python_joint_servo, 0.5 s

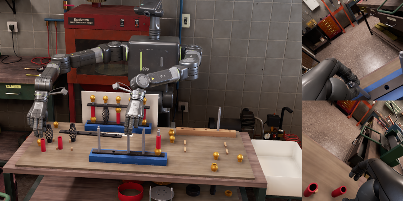R joints 82 56 -83 61 81 -47 6, 633 -465 988, 5 0 -100, 100 0 5, 48, tips 15 15 125, 23 78 125, 6 78 126, -10 41 66, -21 40 59. L joints 92 -2 -94 49 60 -59 64, 672 -66 1032, 9 -10 -99, -100 -2 -9, 1, tips 15 -37 125, 25 -54 126, 5 -53 125, -10 -43 56, -22 -42 51. Torso joints 343. Base. Camera 2189 118 1755, -93 -6 -35, -7 100 3
right.servo_j([1.427, 0.971, -1.446, 1.058, 1.421, -0.825, 0.113])
right.gripper.move(0.048)
right.move_thumb(0.015, 0.015, 0.125)
right.move_index(0.023, 0.078, 0.125)
right.move_middle(0.006, 0.078, 0.126)
right.move_ring(-0.010, 0.041, 0.066)
right.move_little(-0.021, 0.040, 0.059)
left.servo_j([1.600, -0.038, -1.641, 0.848, 1.046, -1.033, 1.112])
left.gripper.move(0.001)
left.move_thumb(0.015, -0.037, 0.125)
left.move_index(0.025, -0.054, 0.126)
left.move_middle(0.005, -0.053, 0.125)
left.move_ring(-0.010, -0.043, 0.056)
left.move_little(-0.022, -0.042, 0.051)
torso.move(0.343)
base.move(0.000, 0.000, 0.000)

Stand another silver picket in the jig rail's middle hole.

right.servo_j([1.388, 0.958, -1.444, 1.036, 1.421, -0.787, 0.105])
right.gripper.move(0.035)
right.move_thumb(0.015, 0.023, 0.125)
right.move_index(0.023, 0.071, 0.125)
right.move_middle(0.006, 0.070, 0.126)
right.move_ring(-0.010, 0.041, 0.065)
left.servo_j([1.599, -0.037, -1.639, 0.848, 1.045, -1.032, 1.110])
left.gripper.move(0.003)
left.move_thumb(0.015, -0.036, 0.125)
left.move_index(0.025, -0.055, 0.126)
left.move_middle(0.005, -0.055, 0.125)
left.move_little(-0.021, -0.041, 0.051)
